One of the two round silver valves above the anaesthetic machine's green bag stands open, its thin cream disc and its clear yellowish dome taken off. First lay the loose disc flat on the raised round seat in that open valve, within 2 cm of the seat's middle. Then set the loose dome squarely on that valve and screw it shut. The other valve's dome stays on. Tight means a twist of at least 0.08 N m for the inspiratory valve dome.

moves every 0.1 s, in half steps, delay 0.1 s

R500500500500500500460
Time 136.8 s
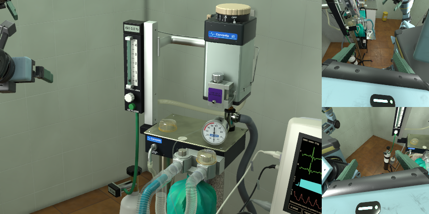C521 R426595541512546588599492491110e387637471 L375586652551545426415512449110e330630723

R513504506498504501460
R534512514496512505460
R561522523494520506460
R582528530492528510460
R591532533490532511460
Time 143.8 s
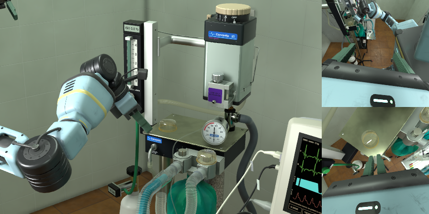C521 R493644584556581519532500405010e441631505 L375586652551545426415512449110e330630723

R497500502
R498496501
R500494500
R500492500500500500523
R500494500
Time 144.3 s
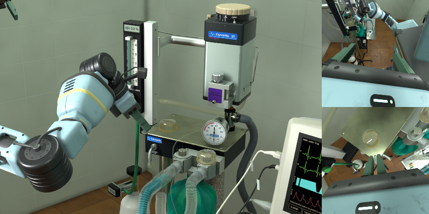C521 R493643584555581519532500405016e441631506 L375586652551545426415512449110e330630723

R501496502
hold
R500500500
hold
hold
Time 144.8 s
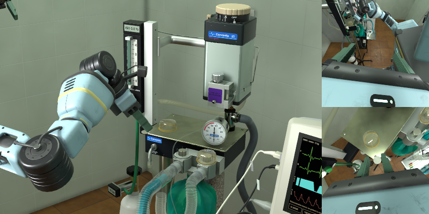C521 R493643584555581519532500405033e442631506 L375586652551545426415512449110e330630723

hold
hold
R499504498
R501510497
R501512497
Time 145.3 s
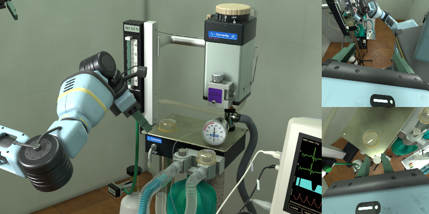C521 R493643584555581519532500405033e441631506 L375586652551545426415512449110e330630723

R501512497
R502510499
R500506500
R500502500
hold
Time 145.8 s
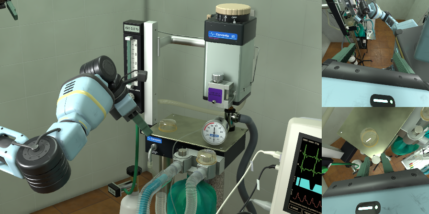C521 R493646583555581519532500405033e441631505 L375586652551545426415512449110e330630723

R500500500500500500497
R500500500500500500496
hold
R500500500500500500497
hold
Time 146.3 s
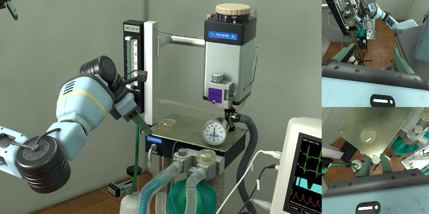C521 R493646583555581519532500405026e441631505 L375586652551545426415512449110e330630723

R500500500500500500497
hold
R500502500500500500497
hold
hold
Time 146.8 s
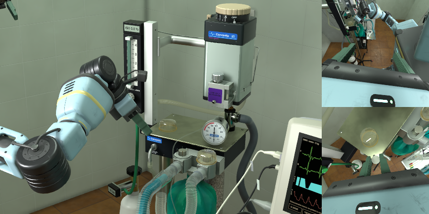C521 R493645583556581519532500405024e441631505 L375586652551545426415512449110e330630723

hold
hold
R502492499
R505482497
R518476487500494500500
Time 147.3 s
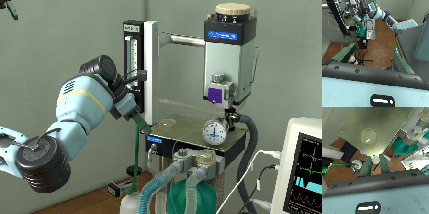C521 R493644583555581519532500405024e441631505 L375586652551545426415512449110e330630723

R530476477500486500500
R543484467500480500500
R551494461500476500500
R557498455500472500500
R557498455500472500500
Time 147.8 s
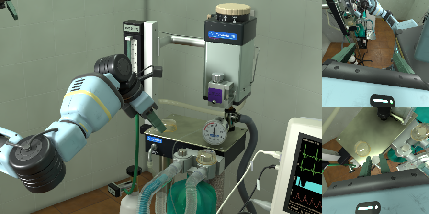C521 R505641574550582529549500413024e438629501 L375586652551544426415512449110e330630723

R555500456502472499500
R555502459502474499500
R551504461499482498500
R541508468
R532508476
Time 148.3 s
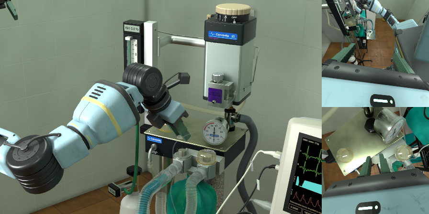C521 R519641563544581538564500424024e438629501 L376586652551545426415512449110e330630723

R522506482500500500500
R513502490
hold
R500500500
hold
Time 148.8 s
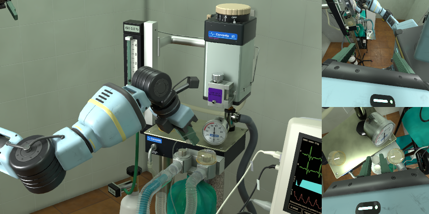C521 R522642561544581538565500424024e438630502 L375586652551545426415512449110e330630723

R497500499
R490502492
R482506485
R477508481
R478506483
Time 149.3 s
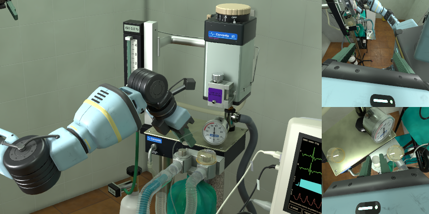C521 R519643558545581538564500423024e435628497 L375586652551545426415512449110e330630723

R486508490
R492508495
R497508499
R500508500
hold
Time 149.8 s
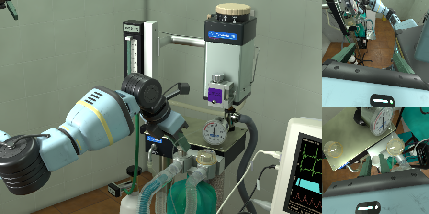C521 R517645557544581538564500424024e432626494 L375586652551545426415512449110e330630723

R503504501
R504502502
R505502504
R504502502
R501502502
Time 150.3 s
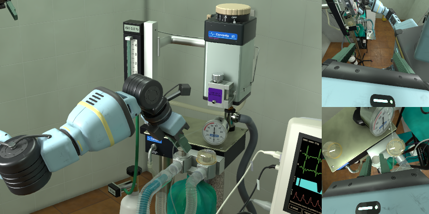C521 R517646557544581538564500424024e433627495 L376586652551545426415512449110e330630723

R500504500
hold
R500502500
R499502498500500500508
hold
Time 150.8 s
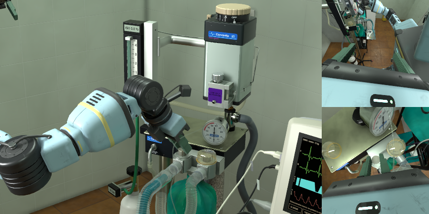C521 R517647557544581538564500424029e432626494 L375586652551545426415512449110e330630723

hold
hold
R500500500
hold
hold
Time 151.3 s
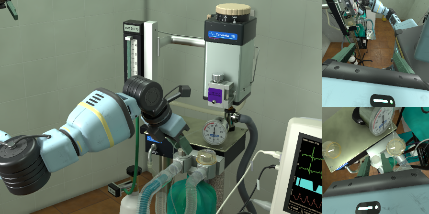C521 R517647557544581538564500424032e432626494 L375586652551545426415512449110e330630723

R500494500
R498488501498498501500
R497472507496490500500
R496458512489482502533
R493464519486476504500
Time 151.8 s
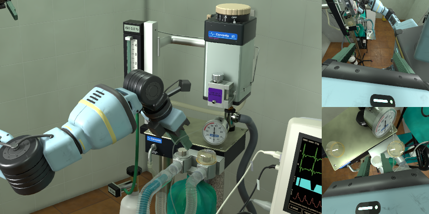C521 R517641558541583538570498428038e436628498 L375586652551545426415512449110e330630723

R491480524484472505500
R489492528483470506500
R488494531483470506500
R490496534483470506500
R489496535484470505500
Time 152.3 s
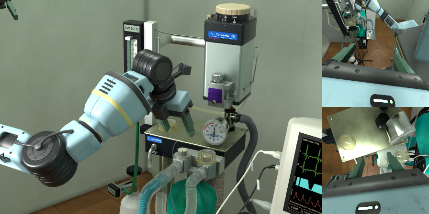C521 R514637566527590533587492451065e445630512 L375586652551545426415512449110e330630723

R489496535483470503500
R489496532482470504500
R489496532483470506500e522480547
R489496532483470506500e516478542
R489496532484470505500e512478539
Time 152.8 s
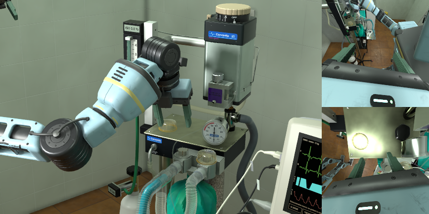C521 R511636575514596524597491479065e451626524 L376586652551545426415512449110e330630723

R489496532484470505500e510476539
R489500532484470505500e508474535
R489502532482470504500e509472537
R491502531482470504500e508474540
R492502529484470505500e504476537
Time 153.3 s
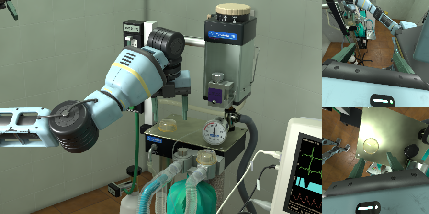C521 R508636583505599511600494508065e453619534 L376586652551545426415512449110e330630723

R492502526486472504500e504470533
R493502523488476503500e500476526
R494504518490482504500e500484523
R497500514492488502500e500486519
Re501492509
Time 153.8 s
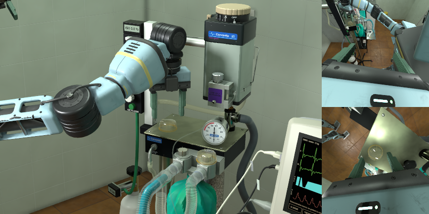C521 R507636589500600501596500527065e454614542 L375586652551544426415512449110e330630723

R499502503498498501500
hold
hold
R502510499
R503520498
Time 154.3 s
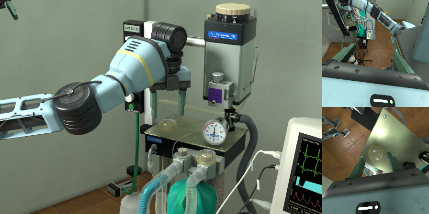C521 R507637589500600500596500528065e454614542 L375586652551545426415512449110e330630723

R502526496e498504485
R502526496e498500485
R502520499e498500489
R500518500e496502490
R500510500e498498492
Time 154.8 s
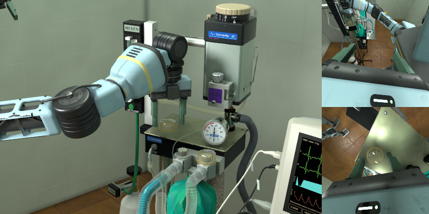C521 R507643588500600500596500528065e453614539 L375586652551545426415512449110e330630723

R500508500e500496496
hold
hold
hold
R500500500500500500496
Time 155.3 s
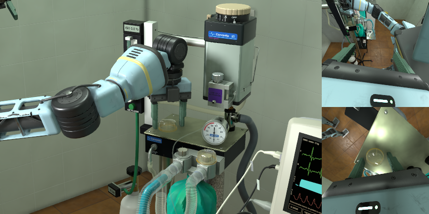C521 R507644588500600500596500528065e453614538 L375586652551545426415512449110e330630723

hold
R501500502500500500496
hold
R498500501500500500496
hold
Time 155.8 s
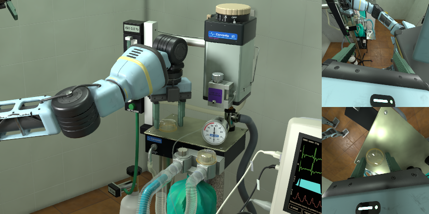C521 R507644589500600500596500528052e453614539 L375586652551545426415512449110e330630723

R500500500500500500496
hold
R500500500500500500496
hold
R500500500500500500496
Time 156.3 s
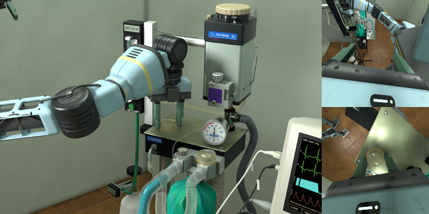C521 R507644589500600500596500528049e453614538 L375586652551545426415512449110e330630723

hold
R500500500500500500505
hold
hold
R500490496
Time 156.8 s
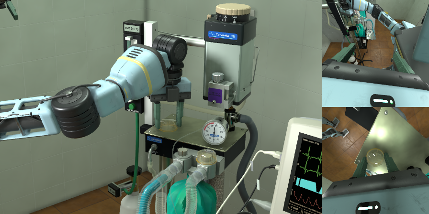C521 R507644589500600500596500528049e453614538 L375586652551545426415512449110e330630723

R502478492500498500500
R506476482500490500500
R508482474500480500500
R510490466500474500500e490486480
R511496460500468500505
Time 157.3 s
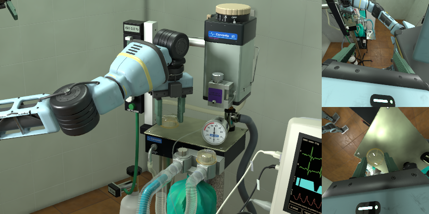C521 R509639583500600500592500540050e452611537 L375586652551545426415512449110e330630723

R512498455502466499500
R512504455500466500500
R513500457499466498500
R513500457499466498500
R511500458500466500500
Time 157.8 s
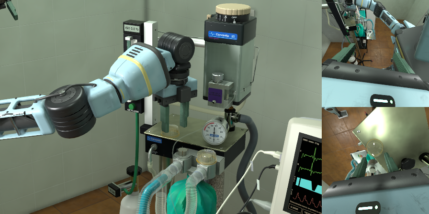C521 R512639572500600500574500567050e451611531 L376586652551545426415512449110e330630723

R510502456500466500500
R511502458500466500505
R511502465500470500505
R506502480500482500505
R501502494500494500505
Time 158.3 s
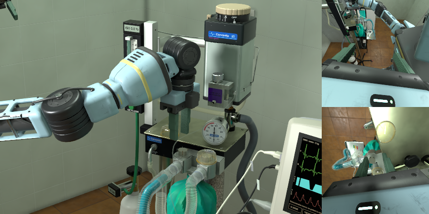C521 R514639562500600500554500584036e450612528 L375586652551545426415512449110e330630723

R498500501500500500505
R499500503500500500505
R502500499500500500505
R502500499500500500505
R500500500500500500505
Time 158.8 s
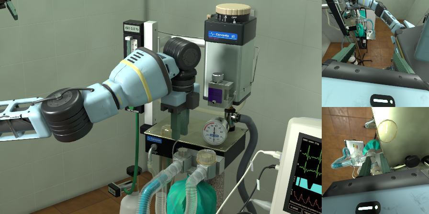C521 R515639562500600500554500584025e450612528 L375586652551545426415512449110e330630723

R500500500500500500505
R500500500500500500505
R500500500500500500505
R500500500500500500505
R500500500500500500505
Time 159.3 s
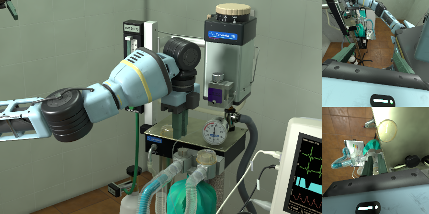C521 R515639562500600500553500585011e450612528 L375586652551545426415512449110e330630723

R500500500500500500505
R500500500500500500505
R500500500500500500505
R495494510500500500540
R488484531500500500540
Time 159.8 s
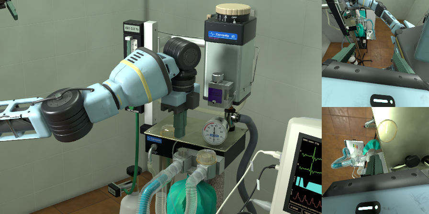C521 R514639563500600500553500585001e450612528 L375586652551545426415512449110e330630723

R483482553500500500540
R480490566500500500540
R481498564500500500540
R484502550500500500540
R489502532500500500540
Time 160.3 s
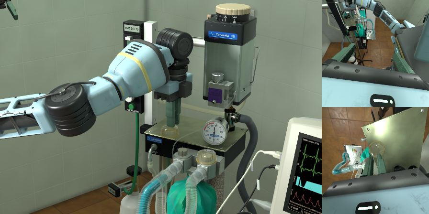C521 R509637577500600500553500584027e452611534 L375586652551545426415512449110e330630723

R494500513500500500537
R499500503
hold
hold
hold
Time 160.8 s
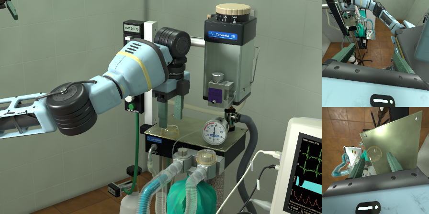C521 R509637579500600500554500584064e452611535 L375586652551545426415512449110e330630723

hold
R499506498
R500514496
R500522496
R501524497
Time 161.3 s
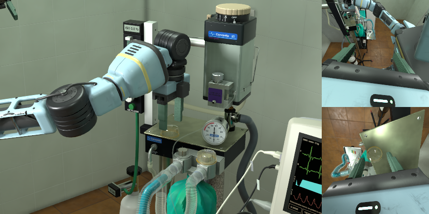C521 R509640579500600500553500585064e452612533 L375586652551545426415512449110e330630723

R500520500
R500516500
R500510500
R500506500
hold
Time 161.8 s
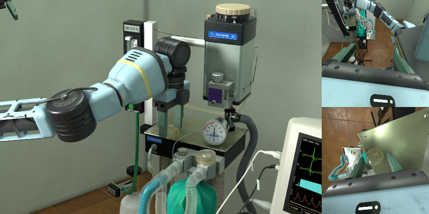C521 R509643579500600500553500585064e452614532 L375586652551545426415512449110e330630723

R500502500500500500496
hold
R499500498500500500496
hold
R500500500500500500496
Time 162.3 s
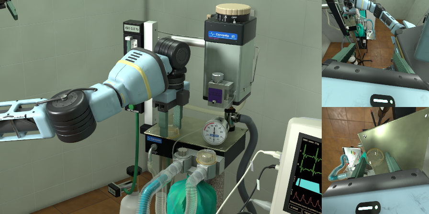C521 R509644578500600500553500585056e452614532 L375586652551545426415512449110e330630723

hold
R500500500500500500496
R500500500
R500500500500500500496
hold
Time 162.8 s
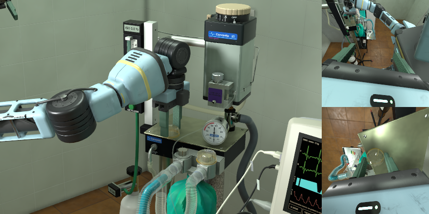C521 R509644578500600500553500585050e452614532 L375586652551545426415512449110e330630723

R500500500500500500496
hold
R500500500500500500505
hold
hold
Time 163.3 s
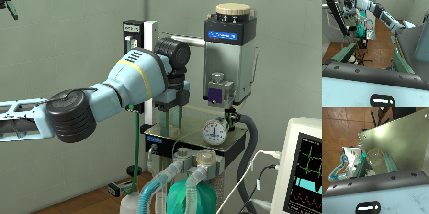C521 R509644578500600500553500585049e452614532 L375586652551545426415512449110e330630723

R501488497
R504478491
R509476473500498500500
R516480453500494500500
R521490435500494500500
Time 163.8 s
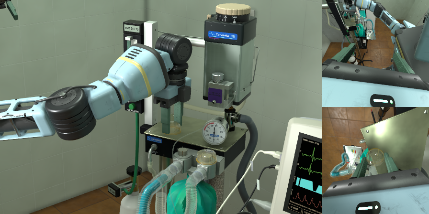C521 R511639573500600500552500586049e451612531 L375586652551544426415512449110e330630723

R523500427500494500500
R521506435499494498500
R518510449499494498500
R511514465
R507514477
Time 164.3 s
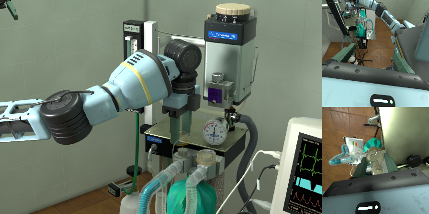C521 R516641558500600500547500588049e450613526 L375586652551545426415512449110e330630723

R504508488
hold
hold
hold
hold
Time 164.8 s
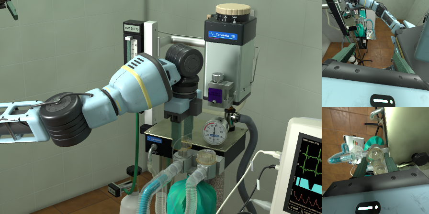C521 R516642556500600500548500588049e450613526 L375586652551545426415512449110e330630723

hold
Re495488496
Re495480496
R498500501e494478494
Re495478496
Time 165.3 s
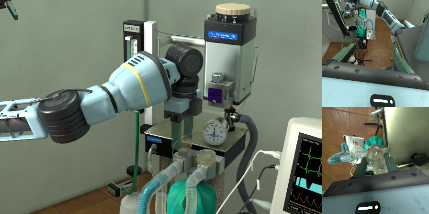C521 R516642556500600500548500588049e449610525 L375586652551545426415512449110e330630723

R501500502
Re496480500
Re494478499
Re493476500 Le501500502
R498504501501500502500e495482503
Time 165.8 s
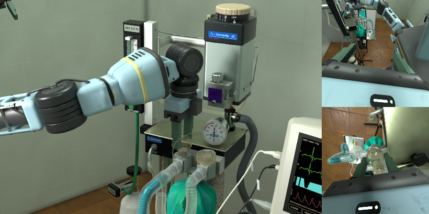C521 R516642556500600500548500588049e447605525 L375586652551544426415512449110e330630723

Re496478505
Re493474504
R500498500e494474506
Re494480506
R499500503e494478506
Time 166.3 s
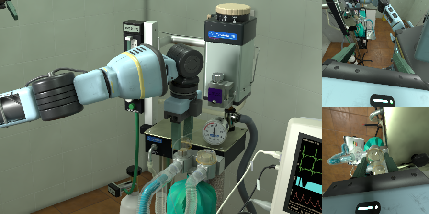C521 R516642556500600500548500588049e446599526 L375586652551544426415512449110e330630723

Re495480508
hold
hold
hold
R506504494
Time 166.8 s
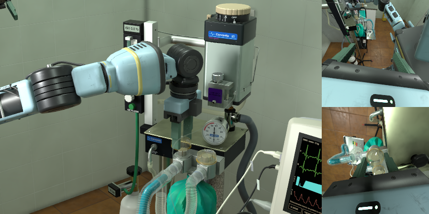C521 R516642556500600500548500588049e445596527 L375586652551545426415512449110e330630723

R508508490
R505512492
R502514496e503512493
R500514500e501516490
R500512500e503514493
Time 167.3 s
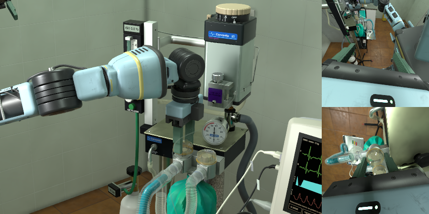C521 R517645555500600500548500588049e446599526 L375586652551545426415512449110e330630723

R500510500e504514495
R500506500
R502504499
hold
R502504499
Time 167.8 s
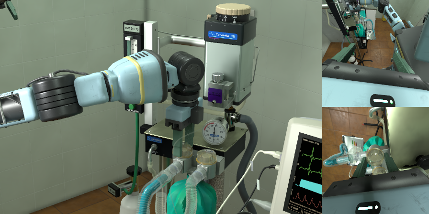C521 R517646555500600500548500588049e446601525 L375586652551544426415512449110e330630723

hold
hold
R502504499500516500500e503516493
R502504499500536500500e506526491
R502504499498570501500
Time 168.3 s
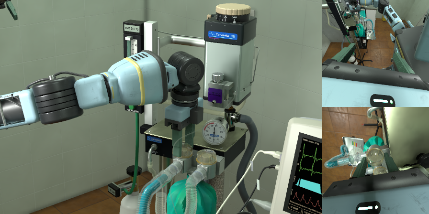C521 R517647555500600500558500581049e447603524 L375586652551544426415512449110e330630723

R502504499499598503500
R502502499500612500500
R503502501498612501500
R504502500498614501500
R504502500498614501500
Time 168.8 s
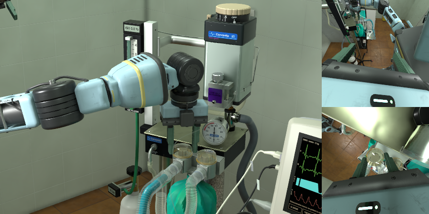C521 R516647555500600500600500498049e447604524 L375586652551544426415512449110e330630723

R504502500499614503500
R507502500499614503500
R507502500501614502500
R507502500500616500500
R509502499500616500500
